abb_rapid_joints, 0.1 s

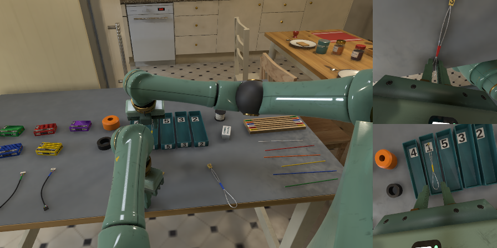R joints 73 17 -56 61 70 -117 121, 663 -239 91, 27 -33 -90, -78 -63 0, 30. L joints 61 -8 -55 60 80 -123 18, 519 -40 12, 0 0 -100, -97 -24 0, 12. Torso joints 309. Camera 191 228 556, 46 -67 -58, -83 -56 -2
T_ROB_R: MoveAbsJ [73.0,17.3,-56.3,61.3,70.4,-117.5,121.4], vmax, fine, tool0;
T_ROB_R: g_MoveTo 29.9;
T_ROB_L: MoveAbsJ [61.0,-8.1,-54.6,60.1,80.2,-123.2,17.8], vmax, fine, tool0;
T_ROB_L: g_MoveTo 12.2;
Set_torso [308.8];

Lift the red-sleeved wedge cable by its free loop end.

T_ROB_R: MoveAbsJ [73.0,17.3,-56.3,61.2,70.3,-117.4,121.3], vmax, fine, tool0;
T_ROB_L: MoveAbsJ [61.0,-8.1,-54.6,60.0,80.0,-122.8,17.3], vmax, fine, tool0;
T_ROB_L: g_MoveTo 8.8;
